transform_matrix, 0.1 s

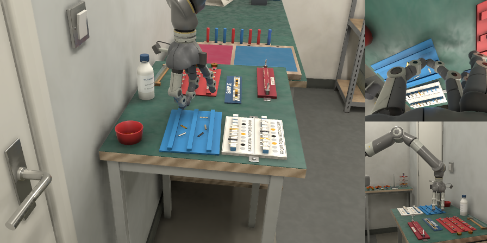R 579 -368 57, 0 0 -100, -59 -81 0, 0, tips 0 -12 176, 30 107 170, 0 11 178, -30 108 169. Base. Camera 636 616 536, -4 -87 -49, -100 5 -1
matrix: 0.805 -0.593 0.003 0.579 -0.593 -0.805 -0.002 -0.368 0.003 0.000 -1.000 0.057; gripper: 0.000; thumb: 0.000 -0.012 0.176; index: 0.030 0.107 0.170; middle: 0.000 0.011 0.178; ring: -0.030 0.108 0.169
base: 0.000 0.000 0.000

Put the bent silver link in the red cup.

matrix: 0.704 -0.710 0.002 0.609 -0.710 -0.704 -0.003 -0.345 0.003 0.001 -1.000 0.068; thumb: 0.000 -0.008 0.175; index: 0.030 0.100 0.173; middle: 0.000 0.004 0.175; ring: -0.030 0.102 0.172
base: 0.000 0.000 -0.001
